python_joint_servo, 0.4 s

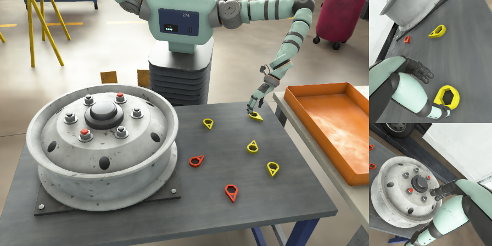R joints 148 65 -78 100 -117 119 -153, 455 -105 469, 0 0 -100, 100 0 0, 81, tips 13 -10 103, 18 89 104, 3 90 105. L joints 67 108 -81 116 124 -25 -27, 450 388 44, 0 -1 -100, -79 61 -1, 55, tips 13 -6 105, 18 -73 105, 4 -73 105. Torso joints 151. Base. Camera 1506 242 783, -77 -11 -63, -17 98 4
right.servo_j([2.591, 1.143, -1.367, 1.740, -2.045, 2.078, -2.669])
right.gripper.move(0.081)
right.move_thumb(0.013, -0.010, 0.103)
right.move_index(0.018, 0.089, 0.104)
right.move_middle(0.003, 0.090, 0.105)
left.servo_j([1.165, 1.892, -1.420, 2.026, 2.170, -0.436, -0.473])
left.gripper.move(0.055)
left.move_thumb(0.013, -0.006, 0.105)
left.move_index(0.018, -0.073, 0.105)
left.move_middle(0.004, -0.073, 0.105)
torso.move(0.151)
base.move(0.000, 0.000, 0.000)

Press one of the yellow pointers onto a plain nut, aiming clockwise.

left.servo_j([1.165, 1.892, -1.420, 2.026, 2.171, -0.437, -0.473])
left.gripper.move(0.060)
left.move_thumb(0.013, 0.011, 0.103)
left.move_index(0.013, -0.089, 0.104)
left.move_middle(0.005, -0.036, 0.067)
